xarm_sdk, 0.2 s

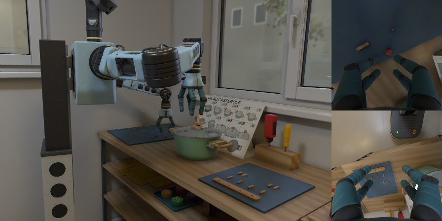R 355 -278 290, 0 0 -100, 0 100 0, 65, tips 19 -41 131, 19 40 131, -19 40 131, -19 -40 131. L 498 334 64, 0 0 -100, 94 -33 0, 28, tips 19 22 131, 19 -22 131, -19 -22 131, -19 22 131. Base. Camera -91 -1147 446, 37 92 -16, 93 -37 1
right.set_servo_cartesian([354.6, -278.2, 289.6, -179.9, -0.1, -179.9])
right.set_gripper_position(493)
right.move_thumb(18.6, -40.5, 131.0)
right.move_index(18.6, 40.4, 130.9)
right.move_middle(-18.6, 40.3, 130.8)
right.move_ring(-18.6, -40.0, 130.6)
left.set_servo_cartesian([497.8, 333.8, 64.4, -179.8, 0.2, 70.8])
left.set_gripper_position(214)
left.move_thumb(18.8, 22.1, 131.3)
left.move_index(18.6, -22.2, 130.8)
left.move_middle(-18.6, -22.0, 131.2)
left.move_ring(-18.6, 22.0, 131.1)
base.move(0.0, 0.0, 0.0)

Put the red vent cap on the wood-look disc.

right.set_servo_cartesian([354.3, -278.5, 289.6, -179.9, -0.1, -179.9])
right.move_thumb(18.6, -40.7, 131.0)
right.move_index(18.6, 40.7, 130.9)
right.move_middle(-18.6, 40.6, 130.8)
right.move_ring(-18.6, -40.4, 130.6)
left.set_servo_cartesian([498.0, 334.8, 61.9, -180.1, 0.0, 70.9])
left.set_gripper_position(216)
left.move_thumb(18.8, 22.3, 131.3)
left.move_index(18.6, -22.5, 130.9)
left.move_middle(-18.6, -22.3, 131.3)
left.move_ring(-18.6, 22.3, 131.2)
